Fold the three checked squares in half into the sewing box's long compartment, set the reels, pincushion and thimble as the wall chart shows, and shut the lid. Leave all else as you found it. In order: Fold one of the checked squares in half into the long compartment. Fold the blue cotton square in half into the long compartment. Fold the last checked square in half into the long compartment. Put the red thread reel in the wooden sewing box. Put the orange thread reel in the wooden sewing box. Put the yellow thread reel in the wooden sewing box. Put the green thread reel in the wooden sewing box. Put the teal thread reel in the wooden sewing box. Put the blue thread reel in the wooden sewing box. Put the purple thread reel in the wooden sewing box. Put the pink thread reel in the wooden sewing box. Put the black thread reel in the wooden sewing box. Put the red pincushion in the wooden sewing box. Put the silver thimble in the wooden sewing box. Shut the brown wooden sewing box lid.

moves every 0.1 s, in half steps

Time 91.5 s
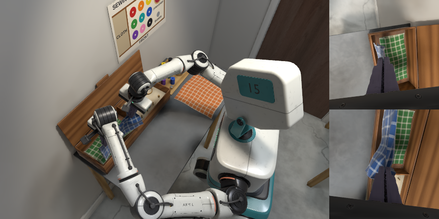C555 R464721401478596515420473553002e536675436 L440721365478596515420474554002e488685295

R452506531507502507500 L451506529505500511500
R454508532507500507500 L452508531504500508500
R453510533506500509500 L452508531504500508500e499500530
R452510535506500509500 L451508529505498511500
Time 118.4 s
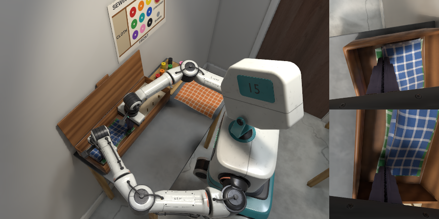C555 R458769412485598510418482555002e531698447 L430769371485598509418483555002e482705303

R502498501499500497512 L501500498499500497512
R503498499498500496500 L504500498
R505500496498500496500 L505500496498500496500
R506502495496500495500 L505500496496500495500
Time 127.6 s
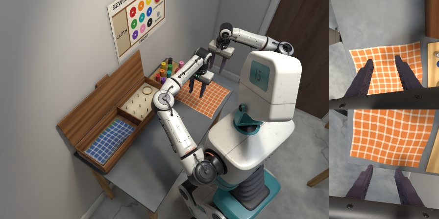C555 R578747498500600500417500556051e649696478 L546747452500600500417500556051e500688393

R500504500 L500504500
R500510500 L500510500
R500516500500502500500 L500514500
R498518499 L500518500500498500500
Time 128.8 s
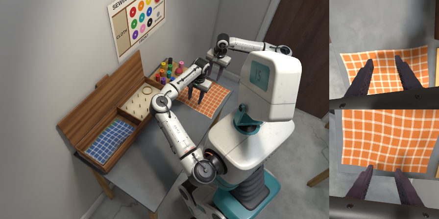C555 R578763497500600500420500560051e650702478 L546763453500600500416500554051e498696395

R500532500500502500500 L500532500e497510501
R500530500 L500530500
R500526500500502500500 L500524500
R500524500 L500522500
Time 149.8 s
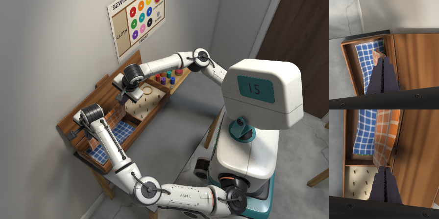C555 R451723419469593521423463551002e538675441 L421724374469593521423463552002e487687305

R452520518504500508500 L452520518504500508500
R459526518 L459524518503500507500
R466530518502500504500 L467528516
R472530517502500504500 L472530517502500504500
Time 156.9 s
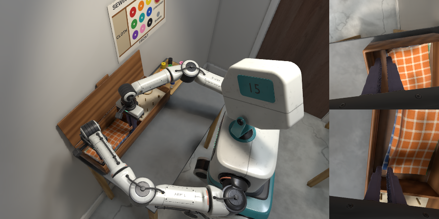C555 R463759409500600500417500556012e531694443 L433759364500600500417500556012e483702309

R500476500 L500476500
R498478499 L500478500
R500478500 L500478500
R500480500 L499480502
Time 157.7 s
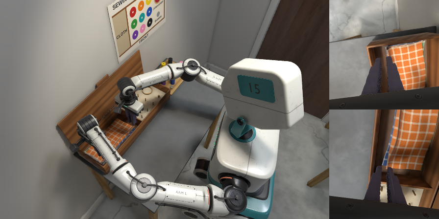C555 R463750409500600500417500556012e531690441 L433750364500600500417500556012e484698311

R500486500 L500486500
R500488500 L500488500
R500490500 L500488500
R500490500 L500490500
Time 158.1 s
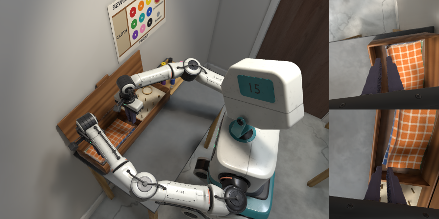C555 R463747409500600500417500556012e531689440 L433747364500600500417500556012e484696312

R500490500 L500492500
R500492500 L500494500
R500496500 L500496500
hold
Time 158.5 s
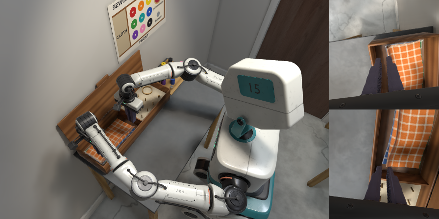C555 R463746409500600500417500556012e531688440 L433746364500600500417500556012e484696312

hold
R501500503500496500525 L501500503500500500497
R503498507502494501500 L501500506500500500497
R505498511502492501500 L502502508500500500505
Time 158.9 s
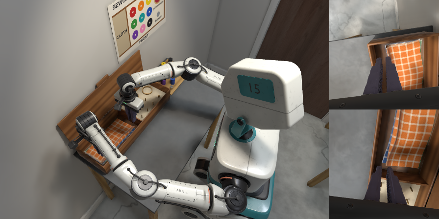C555 R463745410499600501415499553014e532688441 L433746365500600500417500556007e485696313

R507498512502488501500 L502502511500500500505
R507498515502482501500 L503502514500500500505
R506496519502480504500 L503502517500500500505
R509496523502476504500 L503502521501500503505
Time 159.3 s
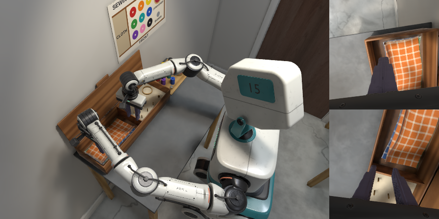C555 R465745413498600502410497543037e534687445 L433746368500600500417500556000e485696315

R511496527503474502500 L504504522501500503490
R512496528505470503500 L505504525
R516494530505468503500 L504504527502500501500
R516494533505466503500 L504504529
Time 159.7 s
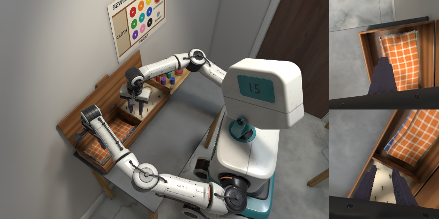C555 R468744421494600504402493518037e537686452 L434747374498600501417498556000e485696319

R513494533505466503500 L504504529
R512494532506466502500 L505506528
R513496531506464502500 L506506526501500503500
R513496531508464503500 L505508525e507496512
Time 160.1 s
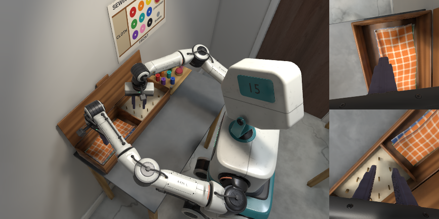C555 R471743428490599507401491489037e542686460 L436748380497600501417497556000e486697324

R513496531508466503500 L505510525502500501500
R511498530506466502500 L504510522
R511498530507466500500 L505512521502500501500
R511500530509466501500 L504514519
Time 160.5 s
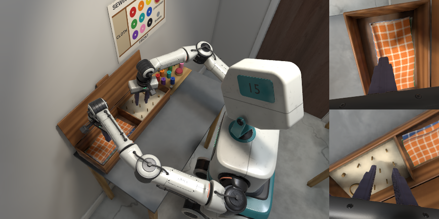C555 R474742435486599509408490463037e547686466 L437751385497600502417496556000e487697328

R510498528509468501500 L503514517
R509500526507468500500 L503514517
R509500523507470500500 L504516515
R507500522507474500500 L504516512
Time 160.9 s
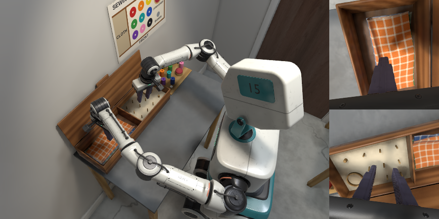C555 R476742440483598511419493441037e551687470 L437754388497600502417496556000e488699330

R505500521507474500500 L504514512502500501500
R504500519507476500500 L502512511
R506500516507478500500 L502510511
R506500516506482499500 L502510508
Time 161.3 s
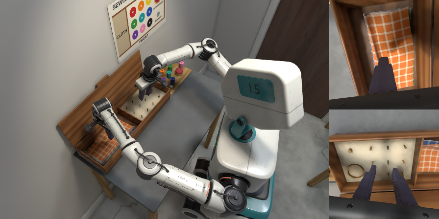C555 R477742444481597513431496427037e554688473 L438757391496600503417495556000e488700332

R504500515504484501500 L502508508
R504500512504484501500 L502508508
R503500509504486501500 L503508507
R502500508503488499500e508494503 L502506504
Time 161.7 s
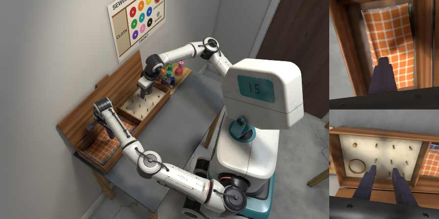C555 R478742447479597514440498420037e556688475 L439759392496600503417495556000e488701333

R502500508503490499500 L501504503
R503500507503494499500 L499502504
R502500504503496499500 L501502503
hold
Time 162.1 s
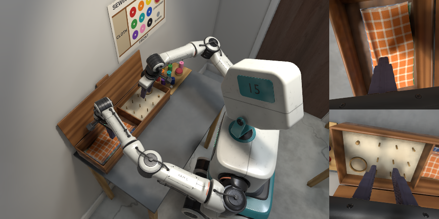C555 R478742448479597515444500417037e557687476 L439759393496600503417495556000e489702334

hold
L500500500
hold
L500502500
L500504500
L500508500
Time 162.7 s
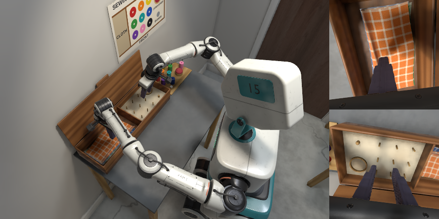C555 R478742448479597515444500417037e557687476 L439760393496600503417495556000e489702334

L500514500
L500518500
L500522500
L503524499
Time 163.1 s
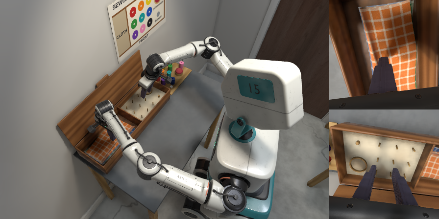C555 R478742448479597515444500417037e557687476 L439764393496600503417495556000e488704333

L504526498
L506524495
L514514490498500499500
L522506486e489494473
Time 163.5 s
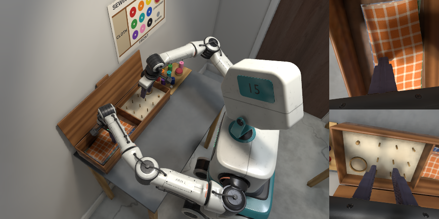C555 R478742448479597515444500417037e557687476 L441768391497600502417496556000e486707329

L524502483498500496500
L524500483
L526500484498500496500
L523498484498500496500
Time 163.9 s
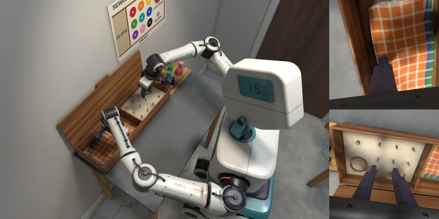C555 R478742448479597515444500417037e557687476 L447769388499600501417499556000e485706323

L514486490498500496500
L507476497
L502470501
L500470500
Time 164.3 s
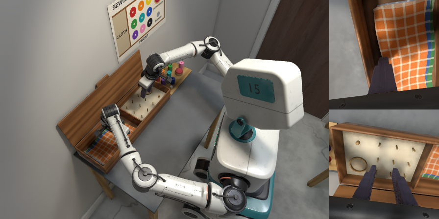C555 R478742448479597515444500417037e557687476 L448763387500600500417500556000e485704322

L500472500
L500472500
L498470499
L496470499
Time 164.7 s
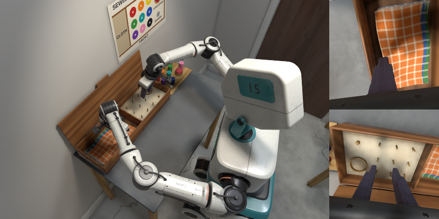C555 R478742448479597515444500417037e557687476 L448757387500600500417500556000e485701322

L494472498
L495474497
L495476497
L497478498
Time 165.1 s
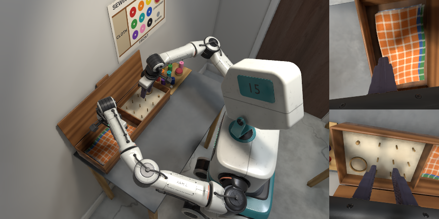C555 R478742448479597515444500417037e557687476 L447751386500600500417500556000e486698324

L496480499
L496482499
L497484498
L497486498
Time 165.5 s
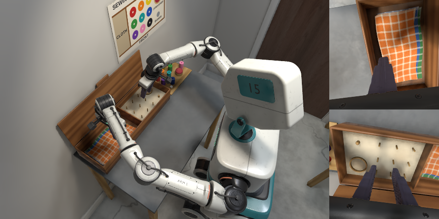C555 R478742448479597515444500417037e557687476 L446747386500600500417500556000e487696325

L497490498
L498492499
hold
hold
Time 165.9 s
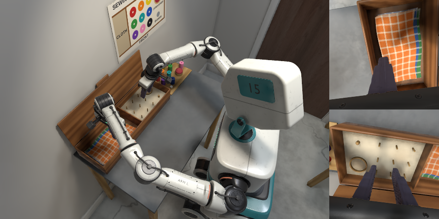C555 R478742448479597515444500417037e557687476 L445746386500600500417500556000e487695326

hold
R503500507500500500503
R504500515
R507500524
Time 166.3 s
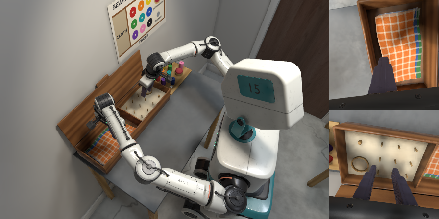C555 R479742450479597515444500417038e558687476 L445746386500600500417500556000e487695326

R510502531
R513502541500500500495
R517502550
R520502560
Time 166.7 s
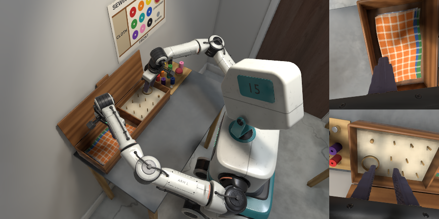C555 R482742458478597514444500417040e563689481 L445746386500600500417500556000e487695326

R523502566500500500505
R524502575
R527502581
R527502581
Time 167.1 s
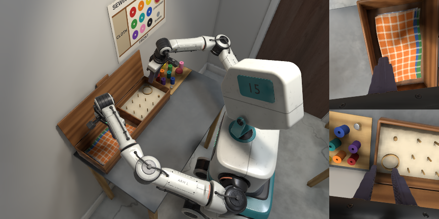C555 R488743477478597514444500417035e572693487 L445746386500600500417500556000e487695326

R526502576
R522504571
R520508567e527506511
R515518556e523506509
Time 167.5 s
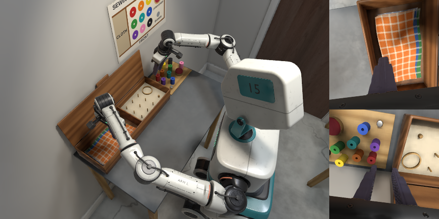C555 R493744493479597514444500417035e580695490 L445746386500600500417500556000e487695326

R509528547
R506536538
R502538528
R498536521
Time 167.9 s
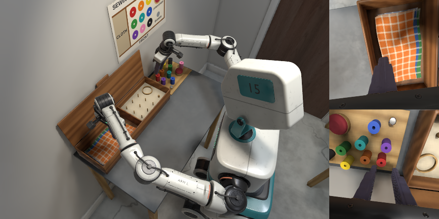C555 R494751500479597514444500417035e582698491 L445746386500600500417500556000e487695326

R497532515
R498528511
R498522506
R499518504
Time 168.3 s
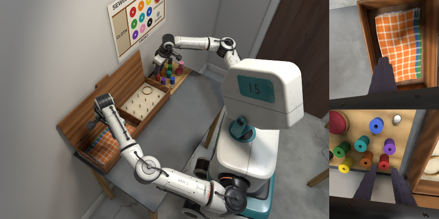C555 R493758502479597514444500417035e583701492 L445746386500600500417500556000e487695326

R499512504
R498506503
hold
hold
hold
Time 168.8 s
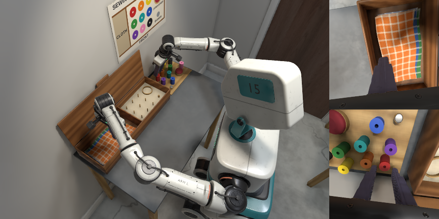C555 R493759503479597514444500417035e582701492 L445746386500600500417500556000e487695326

R500504500
R500510500
R500518500
R501524498
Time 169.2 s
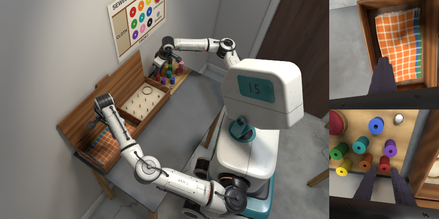C555 R493762503479597514444500417035e582702492 L445746386500600500417500556000e487695326

R500526500
R500524500
R500522500
R500518500
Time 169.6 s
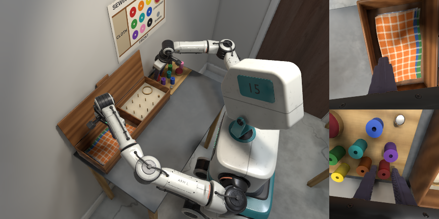C555 R493767503479597514444500417035e583704493 L445746386500600500417500556000e487695326

R500514500
R500510500
R500506500
hold
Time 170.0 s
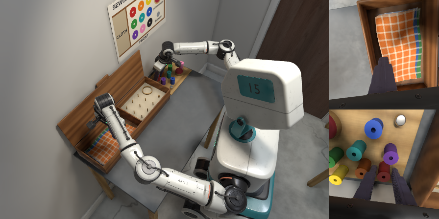C555 R493769503479597514444500417035e583705493 L445746386500600500417500556000e487695326

hold
hold
R500500500500500500497
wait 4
R500500500500500500497
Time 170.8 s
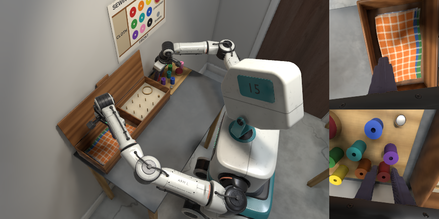C555 R493769503479597514444500417032e583705493 L445746386500600500417500556000e487695326

hold
R500500500500500500497
hold
R500500500500500500497
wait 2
R500492500
R500484500
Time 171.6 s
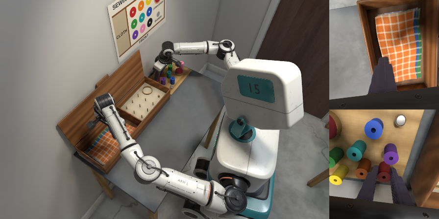C555 R493769503479597514444500417028e583705493 L445746386500600500417500556000e487695326

R498476499
R500470500
R500460500
R500450500
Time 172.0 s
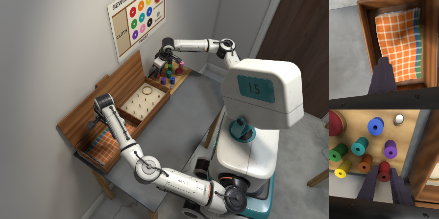C555 R493762503478597514444500417028e583703492 L445746386500600500417500556000e487695326

R498442496e495474494
R494436491 Le502492497
R482440473
R468450454
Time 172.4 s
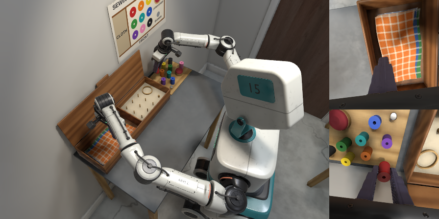C555 R491748500478597514444500417028e580697490 L446746386500600500417500556000e487694325

R456472433
R448490423
R444500418
R444500418
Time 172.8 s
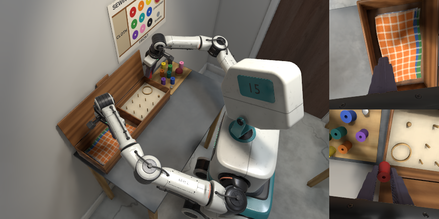C555 R482745486479597515444500417028e567693485 L445746386500600500417500556000e487694325

R446500419
R448500421
R452500426
R454500430e451488454
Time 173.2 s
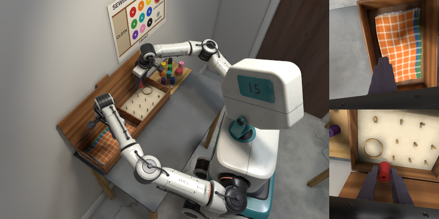C555 R469745468479597515444500417028e554692475 L445746386500600500417500556000e487694325

R455500435
R459498440
R462500445
R463500448
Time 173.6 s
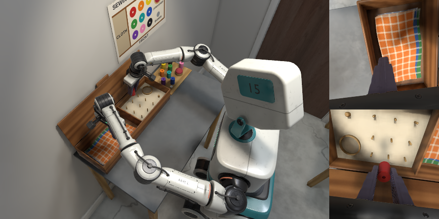C555 R459745453479597515444500417028e544690465 L445746386500600500417500556000e487694326

R468502451
R472504456
R477514467
R483524476
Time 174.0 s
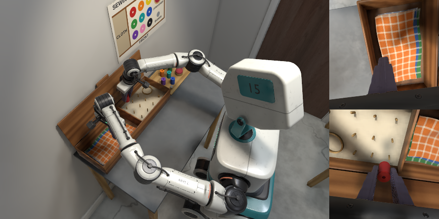C555 R452746443479597515444500417028e538691456 L445746386500600500417500556000e487694326

R490528486
R496528495
R500526500
R500522500
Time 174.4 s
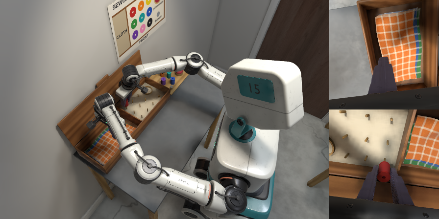C555 R451752441479597515444500417028e536694456 L445746386500600500417500556000e487694326

R500516500
R500512500
hold
hold
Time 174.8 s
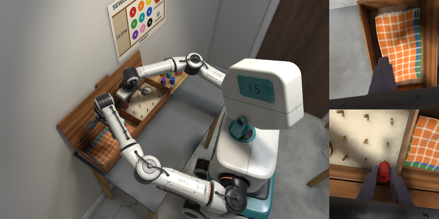C555 R451755441478597515444500417028e536695456 L445746386500600500417500556000e487694325

hold
R500500500
R501504503
R501506503
R500508500
